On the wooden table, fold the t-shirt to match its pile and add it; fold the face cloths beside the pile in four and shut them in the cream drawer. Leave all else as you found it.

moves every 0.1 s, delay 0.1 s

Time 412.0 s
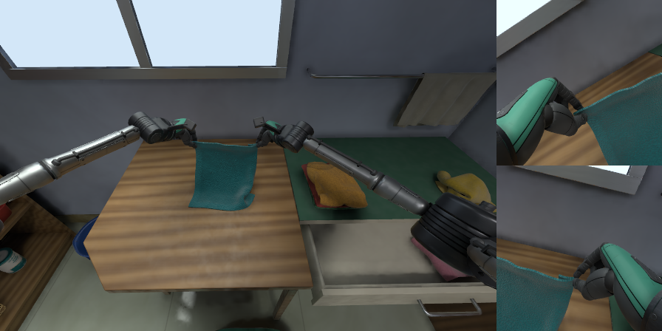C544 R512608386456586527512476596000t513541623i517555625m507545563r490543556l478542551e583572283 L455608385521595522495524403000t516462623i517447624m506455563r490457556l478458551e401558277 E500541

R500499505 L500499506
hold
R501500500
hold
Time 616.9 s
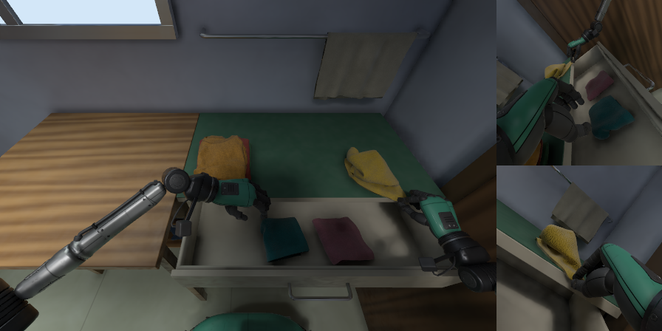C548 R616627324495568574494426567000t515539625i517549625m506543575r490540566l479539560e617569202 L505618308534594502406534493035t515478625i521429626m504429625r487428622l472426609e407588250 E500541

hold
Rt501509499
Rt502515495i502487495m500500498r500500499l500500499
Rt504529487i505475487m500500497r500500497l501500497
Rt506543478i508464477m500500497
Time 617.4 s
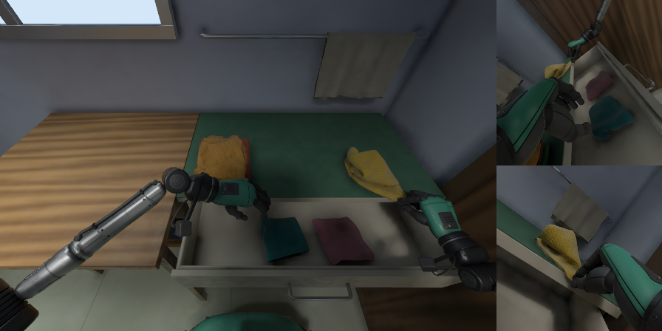C548 R616627324495568574494426567000t514539626i517548625m506544574r490540566l479539559e617569202 L505618308534594502406534493035t515478625i521429626m504429625r487428622l472426609e407588250 E500541

Rm500500497r500500497
R500499500t508541479m500500497r500500497l501500497
R500495499t511533482i506473480m500500497r500500497
R500490498500500501500t511528485i505480485m500500497r500500497
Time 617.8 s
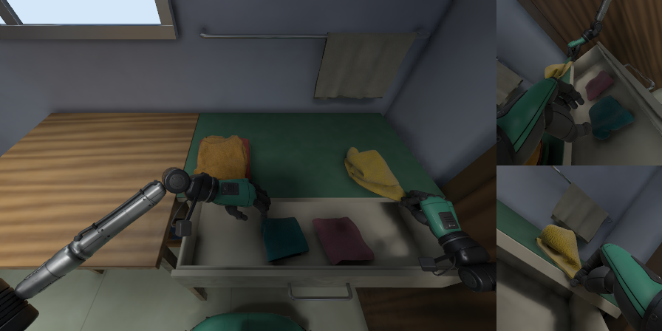C548 R616626324495568574495426567000t508553621i520535619m506545570r490540562l479539555e617569202 L505618308534594502406534493035t515478625i521429626m504429625r487428622l472426609e407588250 E500541

R500486499498500501500m500500497r500500497l500500498
R499483500497500500500t511526486m500500497l500500498
R499482502497500500500m500500497r500501498l500501498
R498482503497500500500t508490504i497516507l500501499
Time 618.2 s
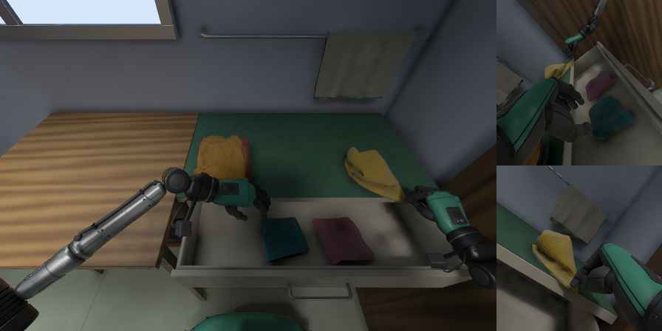C548 R616620324494570572495428570000t507554621i520534618m506547569r491539559l479539553e618566200 L505618308534594502406534493035t515478625i521429626m504429625r487428622l472426609e407588250 E500541

R497482504497500500500t507489503i497517507m500497500r499502502l500501502
R496482505496500499500m500496502r499501505l500500504
R497485505i499510504m500497504r500500506l500499505
R497489505498500500500m500499504l500499504
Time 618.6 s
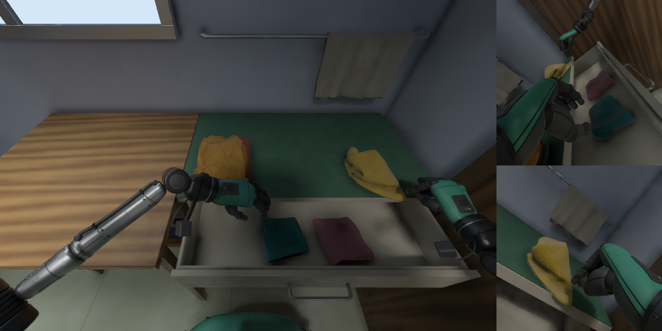C548 R614613326495573568495432573000t507549621i518542622m506544570r490541561l479540555e619563198 L505618308534594502406534493035t515478625i521429626m504429625r487428622l472426609e407588250 E500541

R498494503i500510503m500500503r500499503l500499503
Rt506498501i500506502
Ri501506503m500500499r500500499l500500499
Rm500500497r500500497l501501498
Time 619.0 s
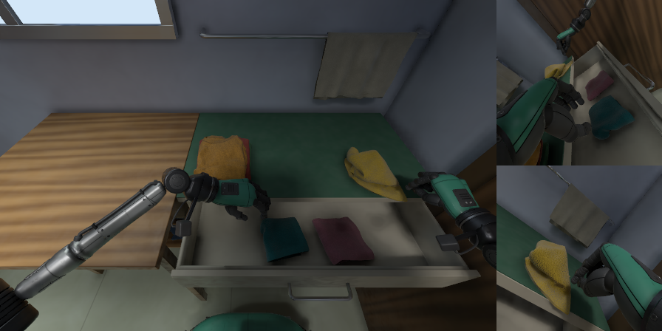C548 R614611327495574567495433574000t508548621i519542622m506543573r490540565l479539559e619563198 L505618308534594502406534493035t515478625i521429626m504429625r487428622l472426609e407588250 E500541

Ri501506503r500500498l501500498
R501502499t504495502i501507503m500500499
R502505499501500500500t504493502i501509503m500500502r500500502l500500501
R502508499502500500500t503486502i500514504m500500504l500500502
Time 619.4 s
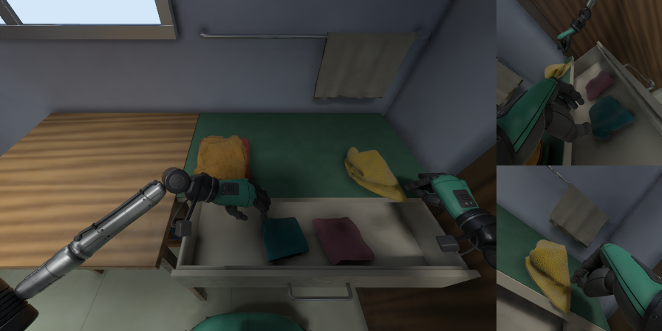C548 R614611327495574567495433574000t509548621i520544623m506544570r490540563l479539557e619563198 L505618308534594502406534493035t515478625i521429626m504429625r487428622l472426609e407588250 E500541

R502509499t503491502r500500502
R502510498502500500500t503488502i500514503r500500502l500500502
R502509499t502498501i499507502
R502510499502500500500t501494501i498509501
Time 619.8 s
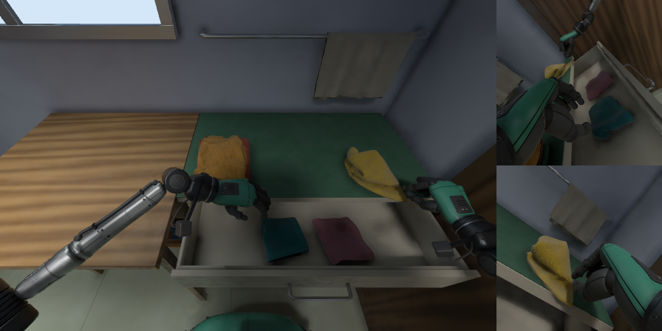C548 R615615326495572569495431572000t512536623i520553626m506544574r490540566l479539559e619564199 L505618308534594502406534493035t515478625i521429626m504429625r487428622l472426609e407588250 E500541

R502510499502500500500t501499501i498505500
R502511499502500500500t502494501i498510500
R501510500502500500500t502501500i499503499
R501510501t501496500i498506499
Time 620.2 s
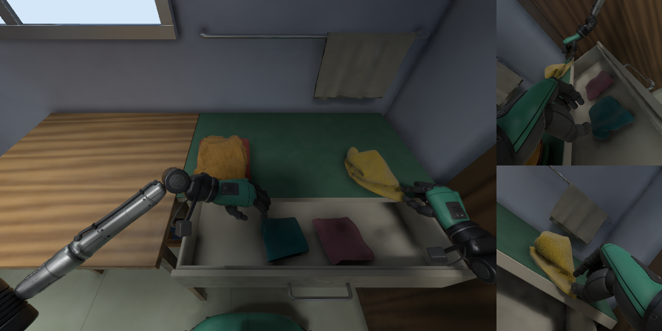C548 R616620326495570571495429570004t513532624i517560627m506544574r490540566l479539560e619565201 L505618308534594502406534493035t515478625i521429626m504429625r487428622l472426609e407588250 E500541

R500510501502500500500t501501500i499499499
R501510501t500495500i499505499
R501510500502500500500t501499500i499501499
R500510500t501493500i499507499
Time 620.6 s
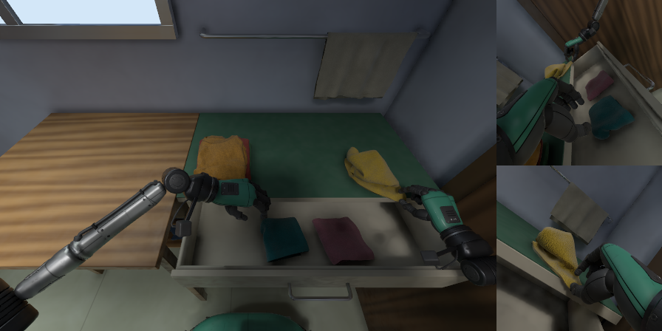C548 R616624327495568573495427568007t514531624i516563626m506544574r490540566l479539560e618568203 L505618308534594502406534493035t515478625i521429626m504429625r487428622l472426609e407588250 E500541

R500511501501500500500t501490500i499511500
R500510501501500500500t500485500i499516500
R500510500t500486500i500515500
R500508500i500509500
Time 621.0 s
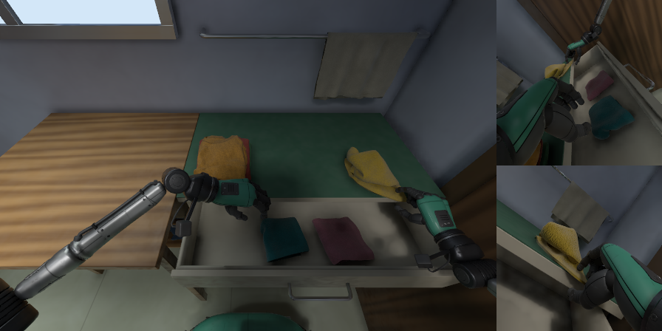C548 R616628327494567574495426567022t515521624i515573625m506544574r490540566l479539560e617571205 L505618308534594502406534493035t515478625i521429626m504429625r487428622l472426609e407588250 E500541

R500506500
R500503500
hold
hold
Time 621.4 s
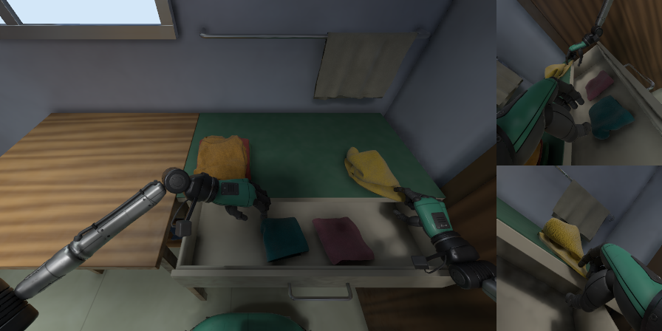C548 R616631327495567574495425566036t515512624i515582625m506544574r490540566l479539560e616572206 L505618308534594502406534493035t515478625i521429626m504429625r487428622l472426609e407588250 E500541

hold
R500501500
R500503500
R500503500
R500504500
hold
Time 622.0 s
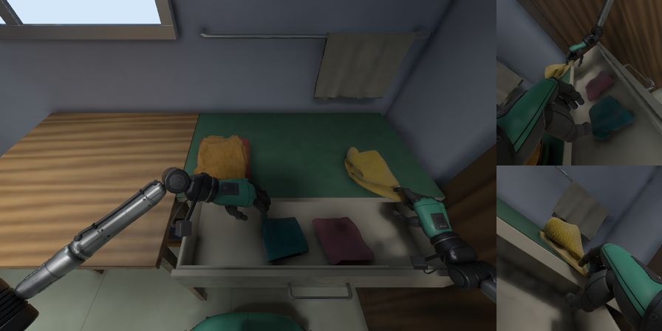C548 R616632327494566575495425566037t515512624i515584625m506544574r490540566l479539560e616572206 L506618308534594502406534493035t515478625i521429626m504429625r487428622l472426609e407588250 E500541

R500503501i500498500
R500503501
Ri500497500
R500504501i500496500
hold
R500504500
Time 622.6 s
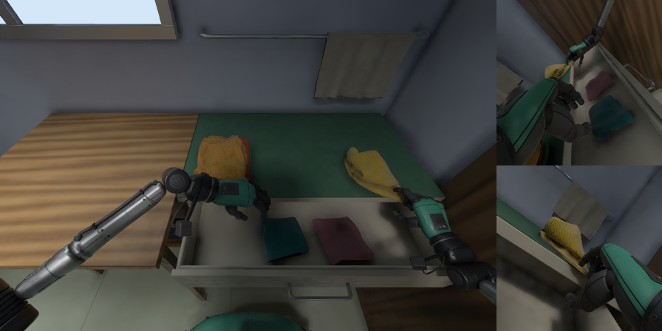C548 R616632327494566575495425566037t515512624i515584625m506544574r490540566l479539560e616573207 L506618308534594502406534493035t515478625i521429626m504429625r487428622l472426609e407588250 E500541

R501504499i500495501
R501504497
R500503496
R500503495i501492500
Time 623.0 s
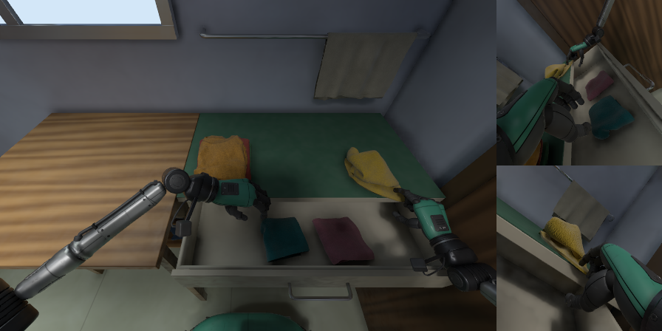C548 R616632326494566575495425566038t515512624i515586625m506544574r490540566l479539560e616573206 L506618308534594502406534493035t515478625i521429626m504429625r487428622l472426609e407588250 E500541

R501503495i501490500
R500503494i501489500
R500503493i501488500
R500504493i501487499
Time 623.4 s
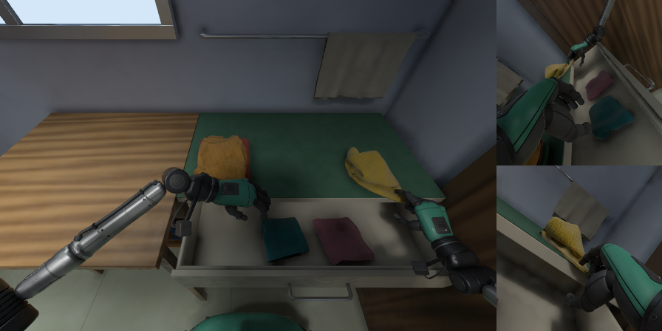C548 R616633324494566575495425566039t515512624i514587626m506544574r490540566l479539560e616572205 L506618308534594502406534493035t515478625i521429626m504429625r487428622l472426609e407588250 E500541

R500504494i501486499
R500504494i501485499
R500504494i501484499
R500504494i502483499
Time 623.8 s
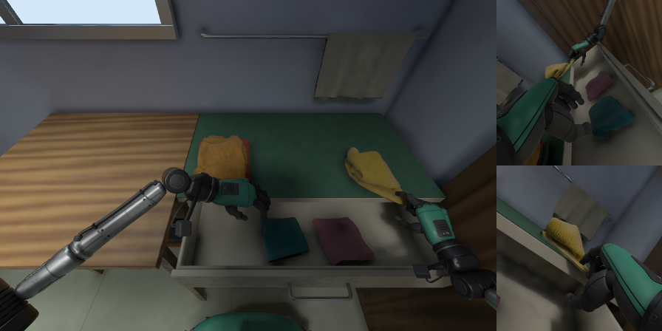C548 R616633323494566575495425566039t515512624i514587625m506544574r490540566l479539560e616572203 L506618308534594502406534493035t515478625i521429626m504429625r487428622l472426609e407588250 E500541

R501504494
Ri502482499
Ri502481498
R500505497i501480498
hold
Ri502480498
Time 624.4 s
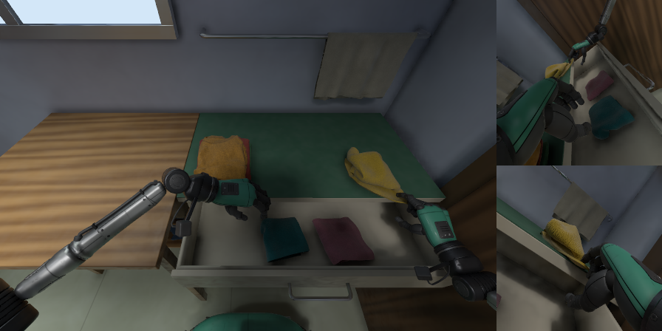C548 R616632322494566575495425566038t515512624i515585625m506544574r490540566l479539560e616571203 L506618308534594502406534493035t515478625i521429626m504429625r487428622l472426609e407588250 E500541

R501505496i502480498
R501505495i502479498
R500505494
R500505493i502478498
R501505494
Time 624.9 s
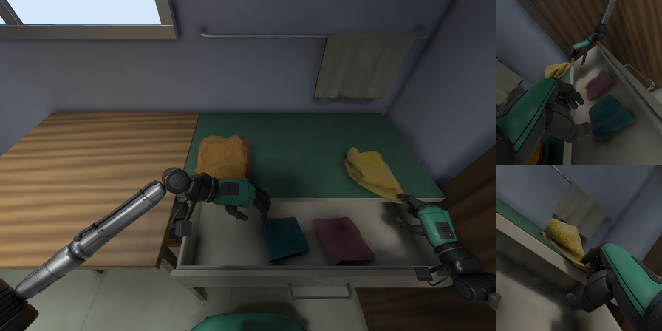C548 R617632321494566575495425565037t515512624i515583625m506544574r490540566l479539560e616571202 L506618308534594502406534493035t515478625i521429626m504429625r487428622l472426609e407588250 E500541

R501505495
Ri499505501
Ri498516502
Ri498516502
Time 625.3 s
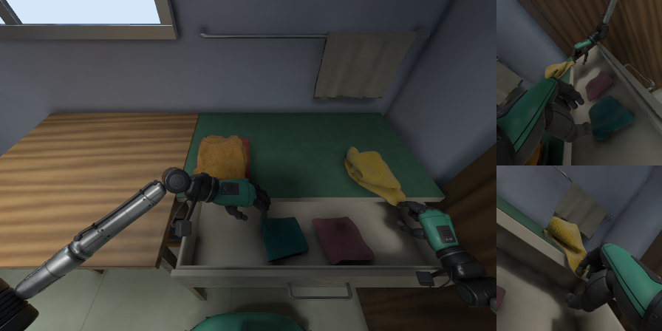C548 R616634319494567574495425567027t515512624i517565624m506544574r490540566l479539560e616570201 L505618308534594502406534493035t515478625i521429626m504429625r487428622l472426609e407588250 E500541

Ri499510500
Ri500504500
Ri500503500
Rt500502500i500501500
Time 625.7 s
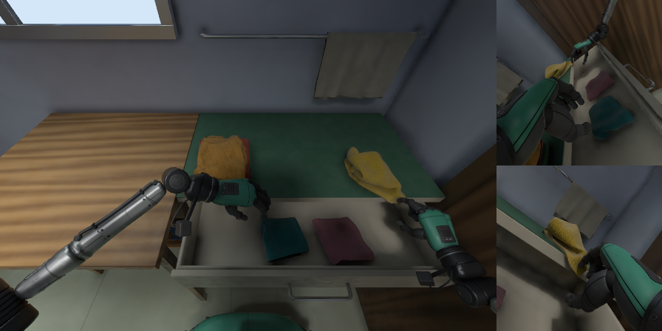C548 R616634319494567574495426567035t515512624i515581625m506544574r490540566l479539560e616570201 L505618308534594502406534493035t515478625i521429626m504429625r487428622l472426609e407588250 E500541

R499499500
R498498499t500503500i500498500
R498496500t500504500i500496500
R498494502t501511499i501489499m500500498r500501498l500500498
R499494502t500503500i500497500m501500500r499500500l501500500
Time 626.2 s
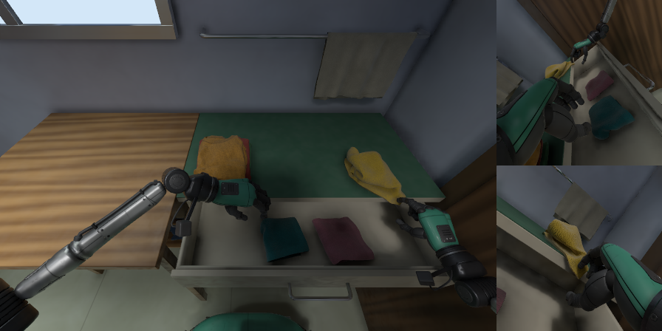C548 R616632320494567574495425566030t515515624i515578625m506544574r490540566l479539560e616570201 L505618308534594502406534493035t515478625i521429626m504429625r487428622l472426609e407588250 E500541

R499494502t500507499i500493499m500500499r500500499l500500499
R498493503t499498501i499501501m500500501r500500501l500500501
R499493503t500503500i500496500
R499494503t501514497i502486497m500500498r500500498l500500499
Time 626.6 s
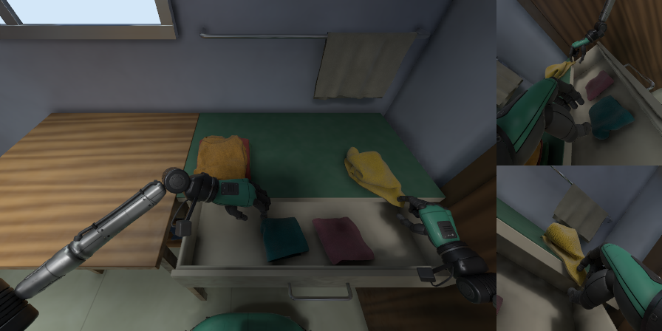C548 R615630321494567574495426567022t515521624i515573625m506543573r490540566l479539559e616570200 L505618308534594502406534493035t515478625i521429626m504429625r487428622l472426609e407588250 E500541

R498495503t500503500i500496500m500500501r500500501l501500500
R499496502m500500501r500500501
R500497502t500504500i500496500m500500499r500500499l500500499
R500498502t499501501i499499501m500500501r499500500l500500501
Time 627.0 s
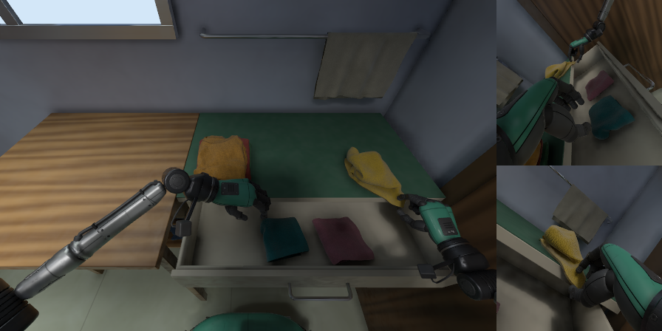C548 R615628322494567574495426567015t515525624i516568625m506543574r490540566l479539559e616569200 L505618308534594502406534493035t515478625i521429626m504429625r487428622l472426609e407588250 E500541

R500498502t500506499i500493498m500500499r500500499l500500499
R500498501t499498501i499502501m500500502r500500501l500500501
R500497501t500502500i500498500m500500501
R500497502t501511497i502489497m500500499r500500499l500500499
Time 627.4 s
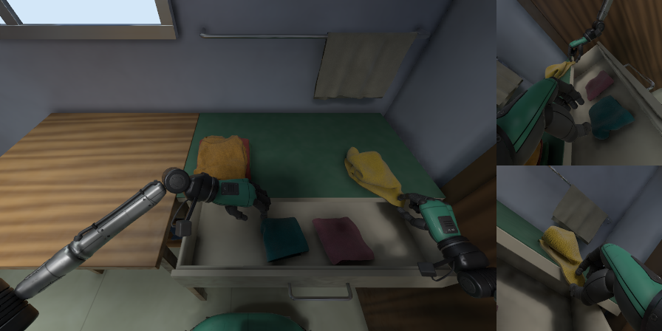C548 R615627322494567574495426567009t515529624i515564625m506543574r490540565l479539559e616569200 L505618308534594502406534493035t515478625i521429626m504429625r487428622l472426609e407588250 E500541

Rt500503500i500497500m500501500r500500501l501500500
R499498502t500502501i500498501
R499497502t499498502i499502502m500500501r500500501l500500501
R500497502t500502501i500497501
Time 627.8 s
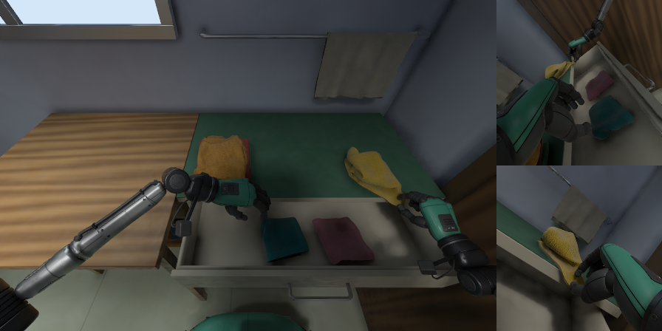C548 R615626323494567574495426567003t515533624i516559625m506544574r490540566l479539559e616569200 L505618308534594502406534493035t515478625i521429626m504429625r487428622l472426609e407588250 E500541

R500498501t500503500i500498500
Rt502515495i503485494m500500498r500500498l500500499
Rt503526489i505474488m500500497r500500497l501500497
Rt500499501i500500501m500500501r500500501l501500500
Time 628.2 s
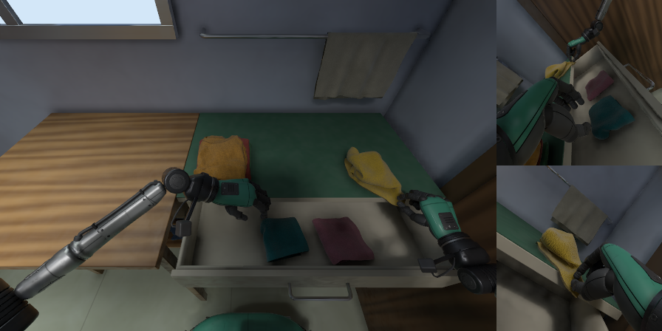C548 R615625324494567574495426567000t516540623i517551623m506543573r490540565l478539559e616569200 L505618308534594502406534493035t515478625i521429626m504429625r487428622l472426609e407588250 E500541

Rt499499502i499502502m500500502r500500501
Ri500500502r500500502l500500502
Rt500504500i500498500
Rt500504499i500496499
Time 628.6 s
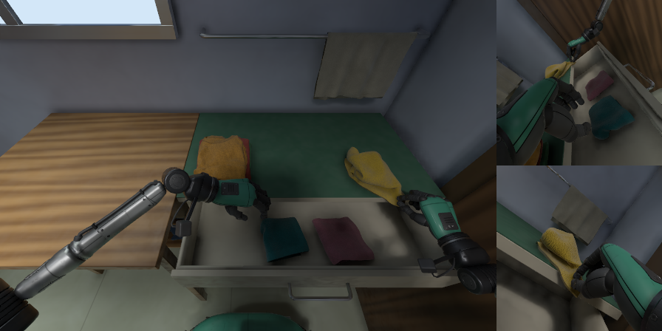C548 R615625324494567574495426567000t515539625i517553626m506543574r490540566l479539559e616569200 L505618308534594502406534493035t515478625i521429626m504429625r487428622l472426609e407588250 E500541

Rt501516494i502485494m500500498r500501498l500500498
Rt501511496i502490496m500500497r500500497l501500497
Rt501504499i501496499m500500497r500500497
Rt501503499m500500497r500500497l501500497
Ri501496499m500500497r500500497
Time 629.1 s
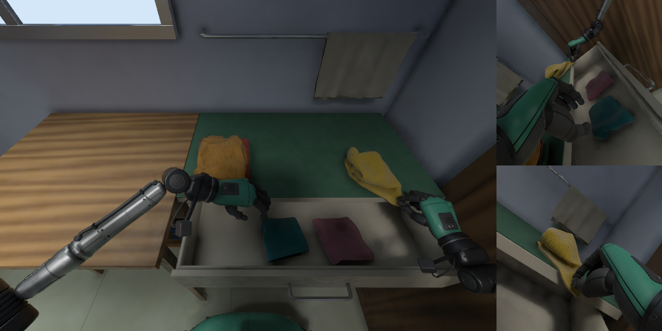C548 R615625324494567574495426567000t515541624i517552625m506544572r490540564l479539557e616569200 L505618308534594502406534493035t515478625i521429626m504429625r487428622l472426609e407588250 E500541

Rm500500497r500501498l500501498
Rr500501498
hold
R500499500
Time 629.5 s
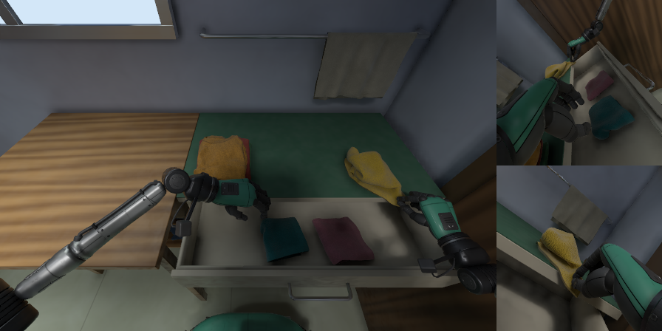C548 R615625324494567574495426567000t515541624i517552626m506544568r490541560l479540555e616569200 L505618308534594502406534493035t515478625i521429626m504429625r487428622l472426609e407588250 E500541

R500498499
R500498497i500497499
R500498495t500502499i500499499m500500501r500500501l500500501
R500497494501501500500t500500499i500501500m500500504r500499504l500499503
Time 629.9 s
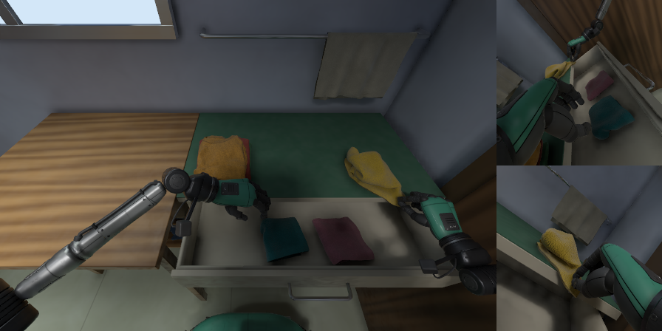C548 R615625323494567574495426567000t515541624i517552626m506544568r490541560l479540555e616569200 L505618308534594502406534493035t515478625i521429626m504429625r487428622l472426609e407588250 E500541

R500497495t500494500i499507500m500500506r500499505l500499504
R500498495t500497500i499504500r500500505l500499504
R500499496t500493500i499507500r500500502l500500502
R500499496t500497500i499503500l500500501
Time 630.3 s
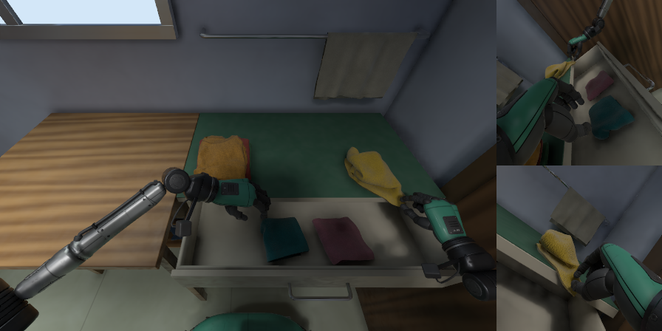C548 R615624321495566575495425566000t515537624i516557626m506543574r491540566l479539559e616568197 L505618308534594502406534493035t515478625i521429626m504429625r487428622l472426609e407588250 E500541

R500500497501500501500t500493500i499507500
R500500497t500498500i499503500
R501501498502500500500t500493500i499508500
R501503498t501498500i500503500
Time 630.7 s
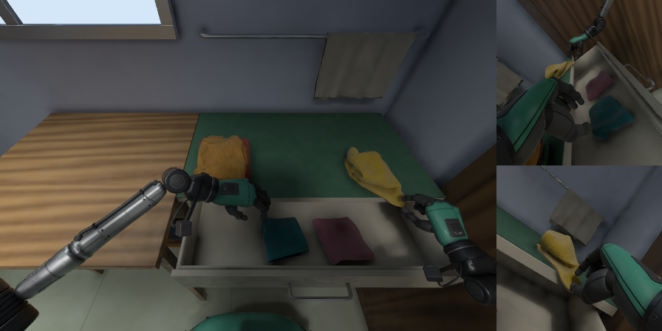C548 R615624319495565576496424565006t515531624i515562626m506544574r491540566l478539559e616568196 L505618308534594502406534493035t515478625i521429626m504429625r487428622l472426609e407588250 E500541

R501504498502500500500t501493500i500507500
R501503499t500498500i500502500
R500503500501500500500t500493500i500507500
R500503500501500500500t500498500i500502500
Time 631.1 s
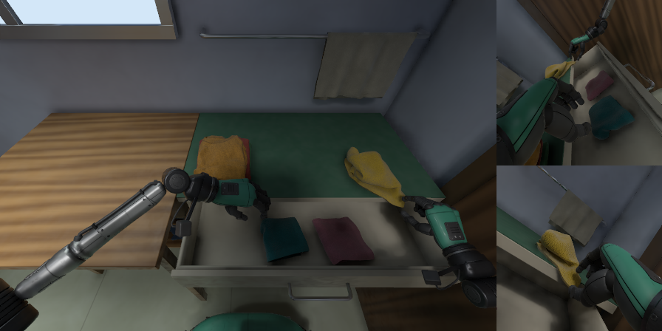C548 R615625319495563577496423563015t515526624i515568626m506544574r491540566l478539559e615569197 L505618308534594502406534493035t515478625i521429626m504429625r487428622l472426609e407588250 E500541

R501504501501500500500t500493500i500507500
R501504502501500500500t500498500i500502500
R500504502t500493501i500507500
R500504503t500498501i500502500
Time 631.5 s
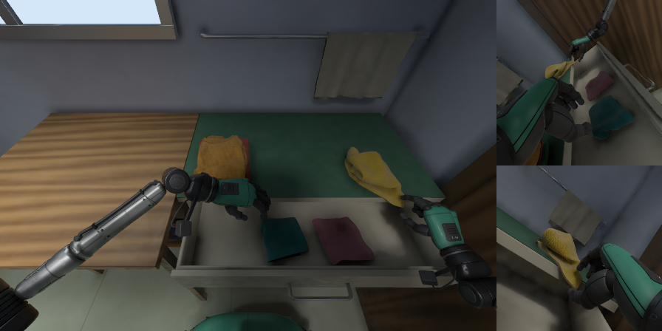C548 R615627320495562578496422562023t515521624i515574626m506544574r491540566l478539559e615570198 L505618308534594502406534493035t515478625i521429626m504429625r487428622l472426609e407588250 E500541

R500504503501500500500t500493500i500506500
Rt500492500i500507500
R500501501
hold
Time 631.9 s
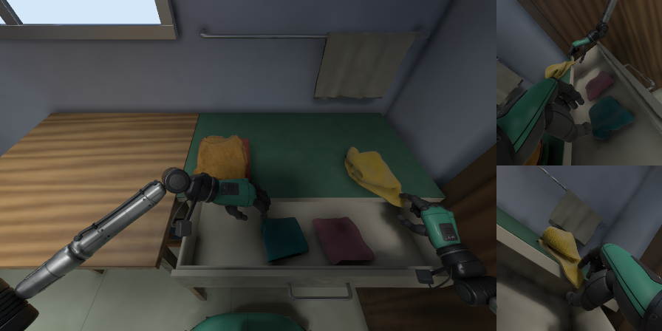C548 R615628320495561579496421561034t515513625i515581626m506544574r491540566l478539559e614572199 L505618308534594502406534493035t515478625i521429626m504429625r487428622l472426609e407588250 E500541

R500500500
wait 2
R500500501
R500501503
R500501505
R500501506501499500500
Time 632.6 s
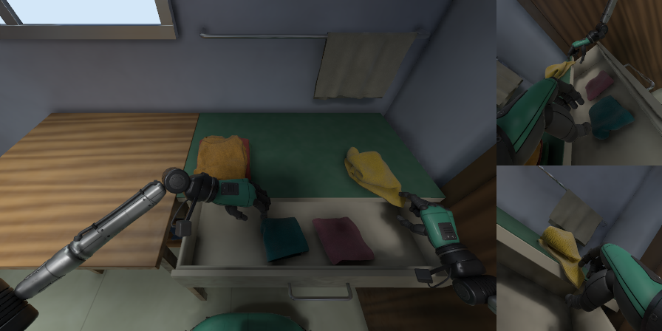C548 R615629321495561579496421561038t515510625i515583626m506544574r491540566l478539559e614572200 L505618308534594502406534493035t515478625i521429626m504429625r487428622l472426609e407588250 E500541

R500501506
R500500507
R500501507
R500500507501500500500
